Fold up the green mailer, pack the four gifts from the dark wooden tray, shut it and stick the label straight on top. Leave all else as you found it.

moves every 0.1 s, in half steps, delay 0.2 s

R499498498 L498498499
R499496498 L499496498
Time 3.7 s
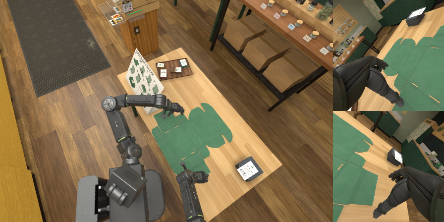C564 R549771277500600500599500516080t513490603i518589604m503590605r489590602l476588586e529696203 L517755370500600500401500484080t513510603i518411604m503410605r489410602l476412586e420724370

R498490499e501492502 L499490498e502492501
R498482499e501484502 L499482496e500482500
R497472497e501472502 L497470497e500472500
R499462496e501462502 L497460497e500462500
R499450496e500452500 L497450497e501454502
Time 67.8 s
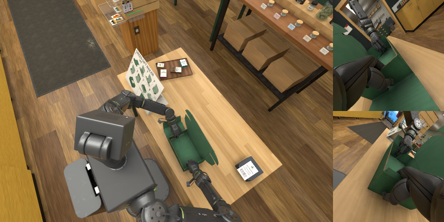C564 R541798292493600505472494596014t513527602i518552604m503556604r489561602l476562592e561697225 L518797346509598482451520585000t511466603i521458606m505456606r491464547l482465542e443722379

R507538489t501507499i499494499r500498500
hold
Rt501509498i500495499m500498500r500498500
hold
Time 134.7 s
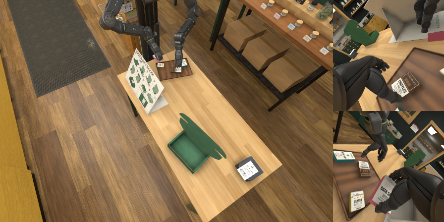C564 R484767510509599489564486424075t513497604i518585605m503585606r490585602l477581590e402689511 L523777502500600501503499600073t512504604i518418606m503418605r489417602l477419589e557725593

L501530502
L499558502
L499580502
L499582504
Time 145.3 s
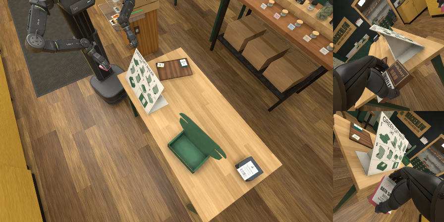C564 R377766481512599493587486452075t513497604i518585605m503585606r490585602l477581590e301689456 L426766538508599489440514579050t513493604i518430605m503431605r489431602l477425592e421719638

B502432533
B502434532
B503436531
B503438530
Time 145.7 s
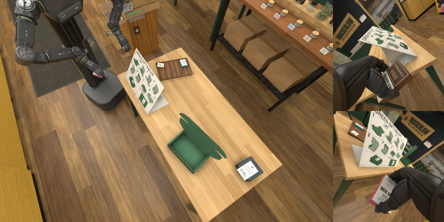C564 R368766463513599494591486461075t513497604i518585605m503585606r490585602l477581590e295689431 L411766525509599490433514573050t512493604i517430605m503431605r489431603l477425592e396719624

B502440529
B502442528
B502445527
B501448526
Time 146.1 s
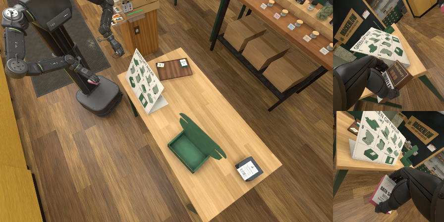C564 R362767447513599496594486469075t513497604i518585605m503585606r490585602l477581590e292689408 L400766512510599491426514566050t512493604i517430605m503431605r489431603l477425592e375719609

B501451524
B501454522
B501457520
B501461519
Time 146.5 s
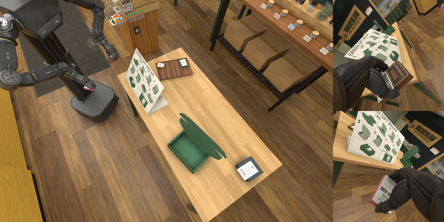C564 R358766434513599497596486476075t513497604i518585605m503585606r490585602l477581590e291689388 L391766502511599492422514561050t512493604i517430605m503431605r489431603l477425592e358719595

B501465517
B501469515
B501472513
B500476512
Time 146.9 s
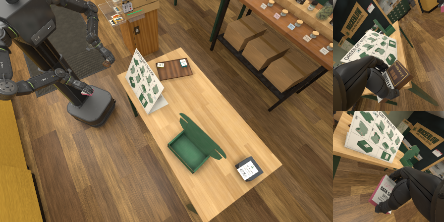C564 R355766422514599497597486482075t513497604i518585605m503585606r490585602l477581590e291689373 L384766491511599492418514556050t512493604i517430605m503431605r489431603l477425592e347719584

B500481510
B500485507
B500490505
B500494503
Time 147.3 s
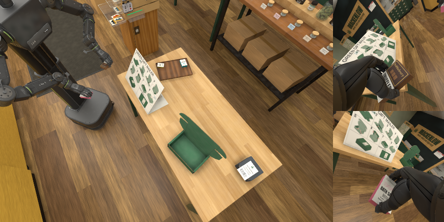C564 R354766416514599498598486485075t513497604i518585605m503585606r490585602l477581590e292689364 L381766486512599493417514553050t512493604i517430605m503431605r489431603l477425592e340719577

hold
B501497501
B503495503
B505491505
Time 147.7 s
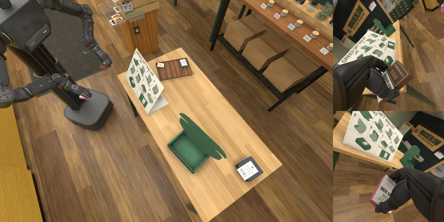C564 R354766414514599498598486486075t513497604i518585605m503585606r490585602l477581590e292689361 L380766485512599493416514553050t512493604i517430605m503431605r489431603l477425592e338719575

B507487507
B508483508
B510480510
B511477512
